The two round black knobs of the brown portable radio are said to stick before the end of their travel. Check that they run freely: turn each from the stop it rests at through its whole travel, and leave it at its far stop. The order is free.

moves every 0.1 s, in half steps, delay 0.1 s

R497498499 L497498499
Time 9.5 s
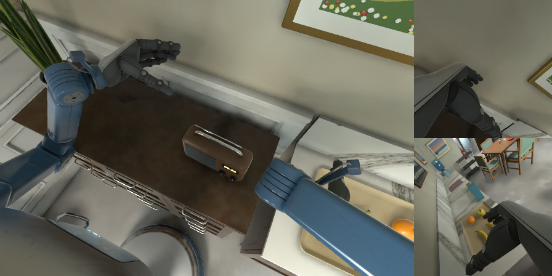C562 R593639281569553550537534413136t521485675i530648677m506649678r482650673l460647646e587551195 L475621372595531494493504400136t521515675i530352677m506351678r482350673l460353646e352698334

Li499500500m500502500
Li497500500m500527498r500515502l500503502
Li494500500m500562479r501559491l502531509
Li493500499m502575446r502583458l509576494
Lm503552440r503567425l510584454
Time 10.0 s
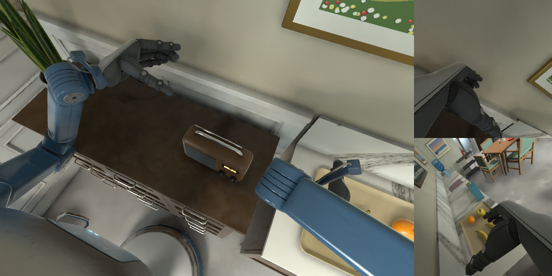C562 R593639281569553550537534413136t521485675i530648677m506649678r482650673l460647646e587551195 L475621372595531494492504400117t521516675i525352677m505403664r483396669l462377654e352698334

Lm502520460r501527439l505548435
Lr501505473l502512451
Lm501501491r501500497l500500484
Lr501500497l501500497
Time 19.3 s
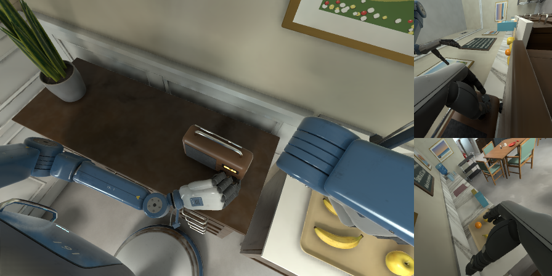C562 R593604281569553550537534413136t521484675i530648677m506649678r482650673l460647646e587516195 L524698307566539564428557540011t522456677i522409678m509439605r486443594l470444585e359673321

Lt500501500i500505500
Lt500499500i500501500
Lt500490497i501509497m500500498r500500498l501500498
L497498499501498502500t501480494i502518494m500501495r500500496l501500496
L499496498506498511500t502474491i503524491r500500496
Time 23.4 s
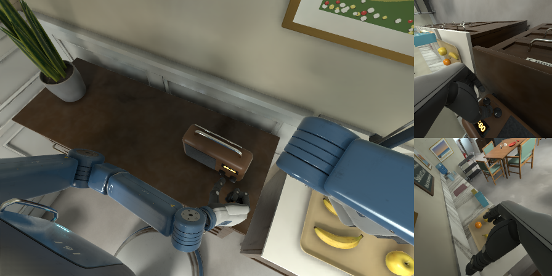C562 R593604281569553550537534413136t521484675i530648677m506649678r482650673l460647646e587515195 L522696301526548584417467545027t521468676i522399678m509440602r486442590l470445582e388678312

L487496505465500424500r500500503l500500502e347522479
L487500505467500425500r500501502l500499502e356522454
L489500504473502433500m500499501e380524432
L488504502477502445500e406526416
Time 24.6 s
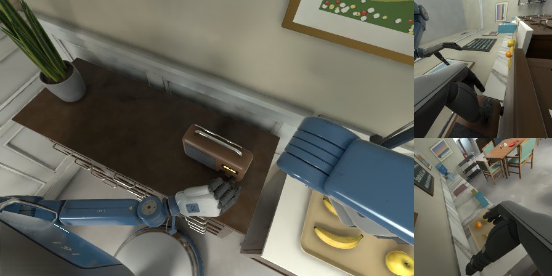C562 R593604281569553550537534413136t521484675i530648677m506649678r482650673l460647646e587516196 L522696302567538563430560538028t521468676i522399678m509438605r486443594l470444585e348689274

L495504498496500489500e503506441
hold
hold
hold
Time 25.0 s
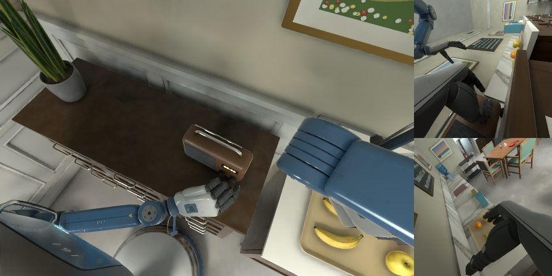C562 R593604280569553550537534413136t521484675i530648677m506649678r482650673l460647646e587515196 L522696301569536563433564537028t521468676i522399678m509438605r486443594l470444585e348690266

hold
hold
L500500504500506500500
L501504515500510500500t500496500i500504500
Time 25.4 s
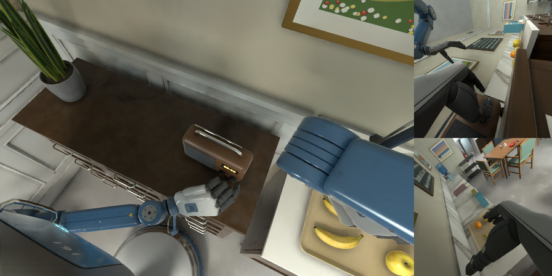C562 R593604280569553550537534413136t521484675i530648677m506649678r482650673l460647646e587515196 L522697301570536562433564538028t522468676i522399678m509438605r486443594l470444585e348690268

L501506521500510500500i500505500
L501504519500508500500t500496500i500505500
L501500513t500497500i500505500
L501498504t500497500i500505500
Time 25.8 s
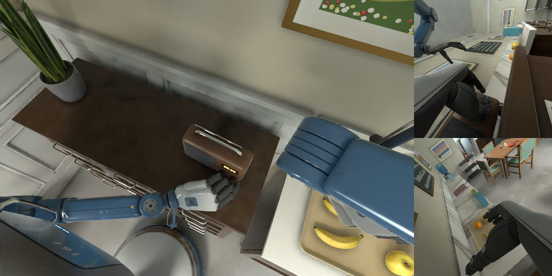C562 R593604281569553550537534413136t521484675i530648677m506649678r482650673l460647646e587515196 L523698305573536558435564542020t522463676i522405678m509438605r486443594l470444585e348688279

R496496495 L499498498t500497500i500505500
Lt500496500i500505500
Li500505500
Lt499496500i500505500
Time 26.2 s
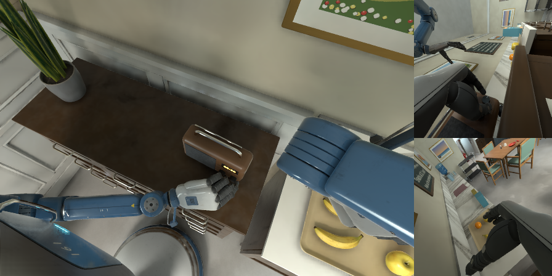C562 R593604280569553550537534413136t521484675i530648677m506649678r482650673l460647646e587515195 L523698305573536558435564542013t522459676i522411678m509438605r486443594l470444585e348688279

Lt499496500i500506500
Lt499496500i500506500
Lt500496500i500501499
Lt500496500i500500499
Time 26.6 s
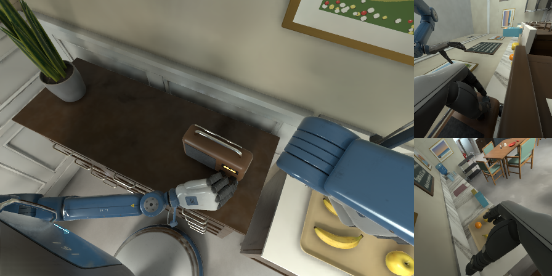C562 R593604281569553550537534413136t521484675i530648677m506649678r482650673l460647646e587515196 L523698305573536558436564542007t521455677i522415679m509438605r486443594l470444585e348688279

L499498503501500504500i501508498e505500513
L498498501505500509500t501495498i502511498m500500497r500499498l500500498e505498518
L500494500508500510500m500500496r500499497l500500497e506494532
L502494499508500510500i501508498m500500496r499499497l500500497
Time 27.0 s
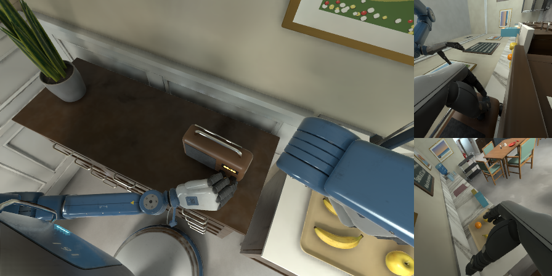C562 R593604280569553550537534413136t521484675i530648677m506649678r482650673l460647646e587516196 L523698305572537559433561543003t522453676i523418678m509438604r486443592l470444584e348688281

L501496502507500512500i500503499r499500497l500499498
L500498500510500520500t500496499i500503499m500500498l501499498e519468617
L500498500515502529500t500495499i501504499m500500498r500500498e530464619
L502498499518502532500i501506498m500500498r500499498l501500498e540464605
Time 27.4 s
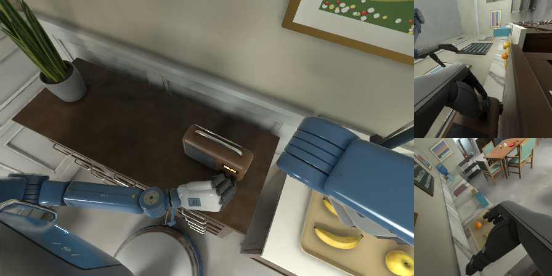C562 R593604281569553550537534413136t521484675i530648677m506649678r482650673l460647646e587515196 L523697305566542562426548547000t523449675i523422677m509438600r486442589l470443580e351683301

L502498499523500538500t500495499m500500498r500499498e550468588
L503500497526500546500i501508498m500500498r500499498l500500498e568470577
L505500496529500553500t499496499i501509497m500500498r500499498
L505500496529502555500t500496499i502510497m500500498l500499498
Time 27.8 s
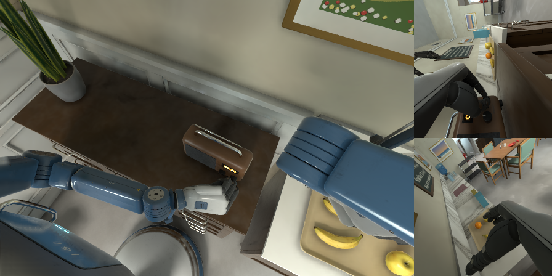C562 R593604280569553550537534413136t521484675i530648677m506649678r482650673l460647646e587515196 L524697305553547570417515553000t523446674i523423677m509438597r486441586l469443578e363677316

L503500497529502555500t500494498i502510496m500500498r500500498
L503502497529500555500t500493498i502511496m500500498r500500498
L503502497529500555500t500493498i502512495m500500498l501500499
L503502497531498554500t501492497i502514494r500499499
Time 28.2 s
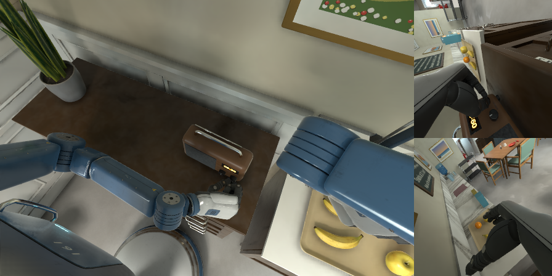C562 R593604281569553550537534413136t521484675i530648677m506649678r482650673l460647646e587515196 L524697305536547580419473552000t522446674i523422677m510438595r486441584l469442576e385670326

L501502497531498553500t501491497m500500498r500499498l501500499
L501502497529498553500t501490497i503516494l500499499
L501502497529498553500t502489496m500499498l500499499
L502504499529498553500t502488496i503518493r499499498l500499499e604480469
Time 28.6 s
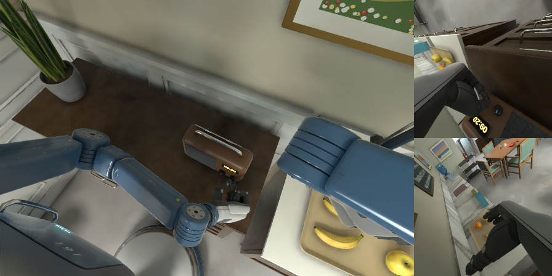C562 R594604280569553550537534413136t521484675i530648677m506649678r482650673l460647646e586515196 L524698304521538590436436542000t521446674i523422677m510437593r486440583l469442575e407665325

L502504499526498546500m500499498l500500499e578498451
L500502500520498535500t503486495i504519492m500500498r500499498l500500498
L498500501512498521500t502485494i504520491m500500498e534502472
Lt502484494i503521491l501499499
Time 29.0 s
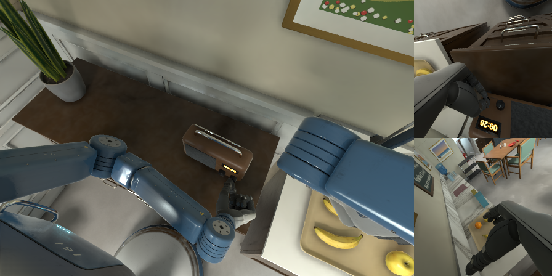C562 R594604280569553550537534413136t521484675i530648677m506649678r482650673l460647646e586515196 L525698304512528595454416530000t522446674i524422677m510436591r486440581l469441573e418665318

Lm500500499r499499499
L496496501498500501500
hold
hold
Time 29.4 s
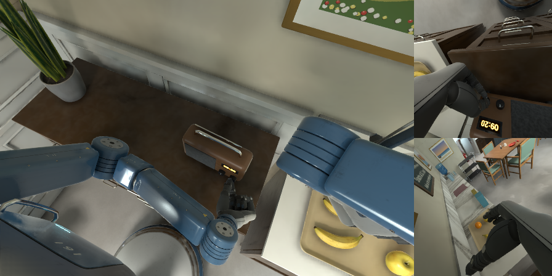C562 R593604281569553550537534413136t521484675i530648677m506649678r482650673l460647646e586515196 L524698304511528595457415530000t521446674i523422677m510436590r485439580l469440573e419665317

L495496498t502486495i503519492
L493496494t501497498i501507496m499500503r500501502l501502503
L489494489t500513502i499488500m499502511r501503508l501502504
L487492483498498494500t500522503i498477501m499502513l501502506
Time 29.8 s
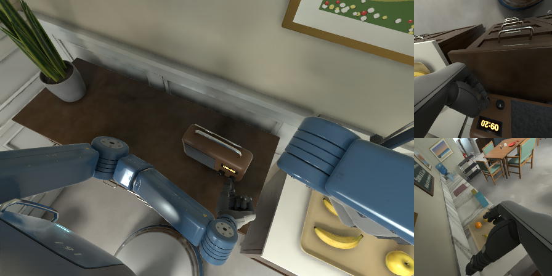C562 R594604281569553550537534413136t521484675i530648677m506649678r482650673l460647646e586515196 L523698304511528595457415530000t521448674i523421676m509437595r486441583l469442575e419665317

L487486483490496480500i498476502m500501509r500501505l501502509
L487484488479492461500t500511501i499487501m500501504r500500503
L489486498467494442500m500500503r500500503l501501504
L488492502460498428500r500500503
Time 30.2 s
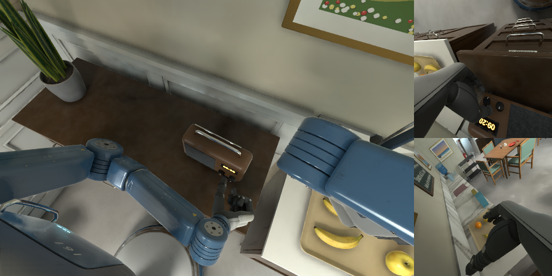C562 R594604280569553550537534413136t521484675i530648677m506649678r482650673l460647646e586515196 L522696301515538591437432538028t521468677i522398678m509439605r486442590l470444584e409669317

L486492508457500420500i500501500m500499501r500500503l500500501
L486492508458500418500i500501500r500501502
L485494506459502419500r500501502
L487498505461502421500e341526464
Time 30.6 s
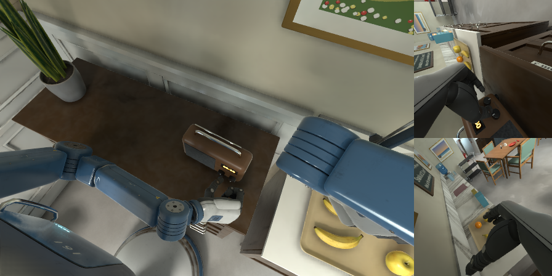C562 R593604281569553550537534413136t521484675i530648677m506649678r482650673l460647646e587515195 L521696302537550578414488549029t521469677i522398678m509438605r486443593l470445585e376677317

L488500502467502431500e365526444
L490500502474504442500
L492500501478502446500e415528412
L493502503480502452500e437526413
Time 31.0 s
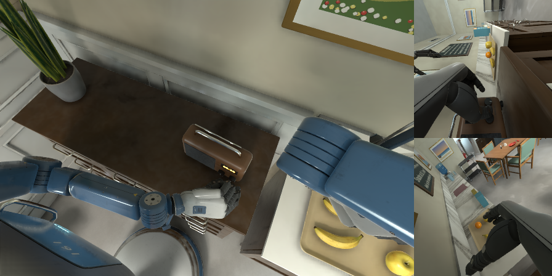C562 R593604280569553550537534413136t521484675i530648677m506649678r482650673l460647646e587516195 L521695302558546567419535547029t521469677i522399678m509438605r486443594l470444585e354682304

L491504499484502463500e456522418
L494502500489502472500e473522418
L496498500490500474500e483526398
L496500500491500478500
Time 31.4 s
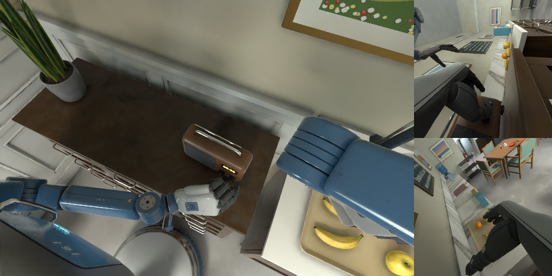C562 R593604281569553550537534413136t521484675i530648677m506649678r482650673l460647646e587516195 L521695302568539562429557542029t521469677i522399678m509438605r486443594l470444585e347686288

L495504498e497518407
L495504498499500496500e502508454
Le504502488
hold
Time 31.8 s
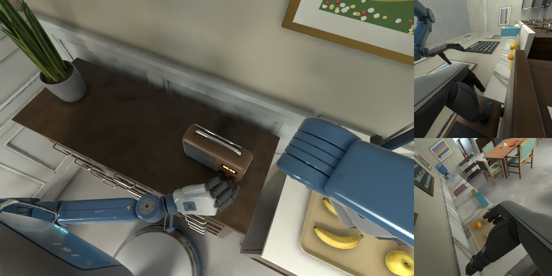C562 R593604280569553550537534413136t521484675i530648677m506649678r482650673l460647646e587515196 L520696302570537560432561541029t521469677i522399678m509438605r486443594l470444585e346688276

hold
hold
L502500510499500496500t500497500i499503500e508502505
L507504519498500494500t500494500i499506500e512502508
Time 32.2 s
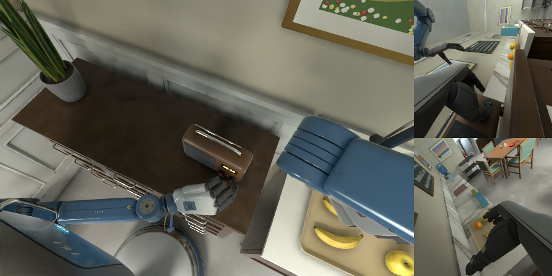C562 R593604281569553550537534413136t521484675i530648677m506649678r482650673l460647646e587515196 L521696302571537560433562541028t521468677i521399678m509438605r486443594l470444585e346688276

L509504522498502494500t500494500i500506500e515500516
L507502519t500495500i500507500e512498521
L503502514t500495500i500506500e510498520
L501500508t500495500i500507500
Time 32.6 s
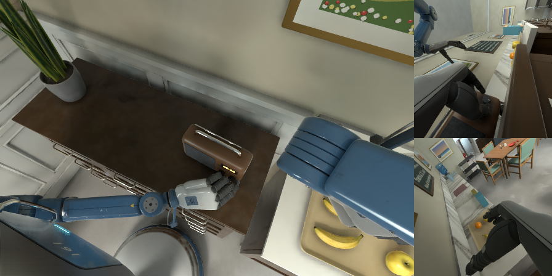C562 R594604281569553550537534413136t521484675i530648677m506649678r482650673l460647646e587515196 L523697306572536559435564541018t521461677i521406678m509438605r486443594l470444585e348688278

Lt500495500i501507500
Lt500495500i501507500
Lt499495499i500502499
L498498501t500499499i500504499
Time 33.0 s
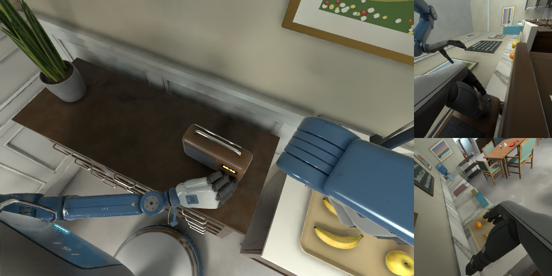C562 R593604280569553550537534413136t521484675i530648677m506649678r482650673l460647646e587515196 L523697307572536559435564541009t521456677i522412679m509438606r486443594l470444585e348688280

Lt501490497i502512496m500500498r500500498l501500498
Lt502481494i504522493m500501495r500500496l501500496
L497498499t502475492i504527490r500500496
L499496498m500500495r500500496l501499496e503498514
L501492497503500503500m500500495r500500496l501499496e506488562
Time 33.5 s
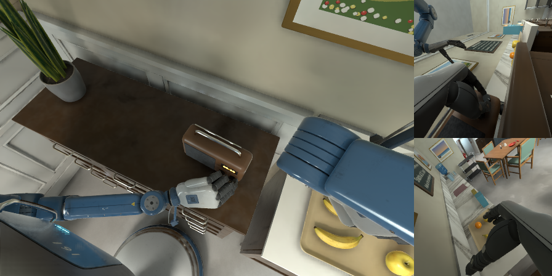C562 R593604281569553550537534413136t521484675i530648677m506649678r482650673l460647646e587515196 L523697307572536559435564541007t522455676i522414678m509439601r486443590l470444581e348688280

L499494498505500509500t502475492i504525491r499500496e509474608
L497498499508500514500m500500496r499499496l500499497e511470609
L497498499509502518500m500500496r500499496l500499497
L499496498513502523500
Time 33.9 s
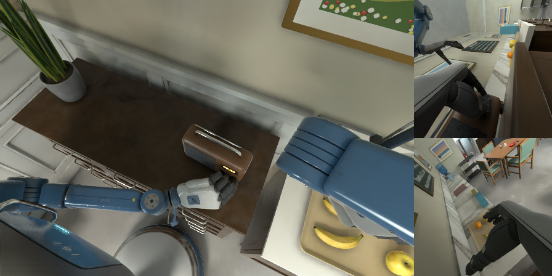C562 R594604281569553550537534413136t521484675i530648677m506649678r482650673l460647646e587515196 L523697307569538561430558543007t523455676i522415678m509438596r486443584l470443577e350683299

L501496497518500530500m500500496r500499497l500499497
L501498497520500535500e549460601
L501498497522500541500t500475492m500499497r499498498l500499498e560464584
L503498497525502548500e575462579
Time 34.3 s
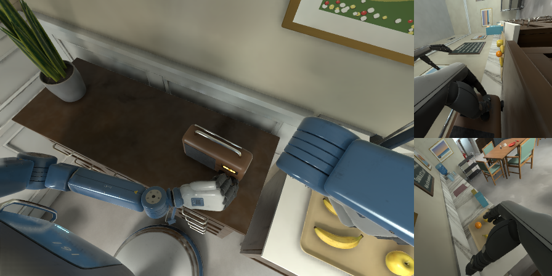C562 R593604281569553550537534413136t521484675i530648677m506649678r482650673l460647646e587515196 L524697307561544567421537548007t523455676i522415678m509438591r486442581l469441573e358676316

L503498497527502554500m500498498r499498499l500499499
L502500495528500556500
L502502495527500554500
L502502495527500554500e617460539
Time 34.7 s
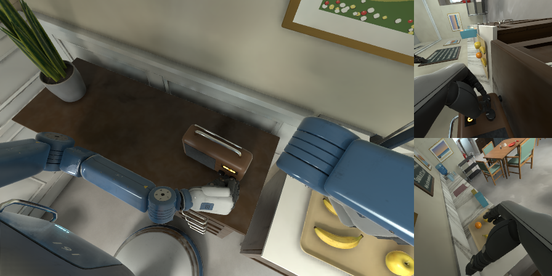C562 R594604281569553550537534413136t521484675i530648677m506649678r482650673l460647646e587515196 L524697306544548576415497552007t521454676i522414679m510436589r485440580l469440572e377669329

L501502497527500554500
L501502497529498553500
L500504496528498551500
L500504496526498552500
